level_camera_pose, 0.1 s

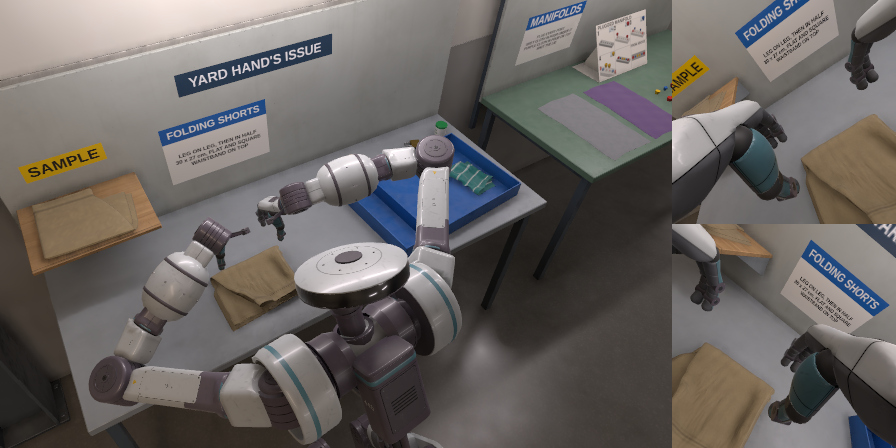R -189 1294 1180, 0 100 1, -64 -1 77, 68, tips 21 14 153, 30 102 155, 6 102 155. L -363 1292 1055, 1 100 0, 53 0 -85, 68, tips 21 -14 153, 30 -102 155, 5 -102 155. Base. Camera 2328, 2 73 68, 100 -2 0
R453823545500600501436499577068t500500500i500500500m500500500 L409823514501600500553500415068t500500500i500500500m500500500 B500500500

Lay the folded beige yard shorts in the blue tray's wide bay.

R452828547501600499436501577064t501504500i500498500m500499500 L409828517502600499553498415063t501495500i500502500m500501500
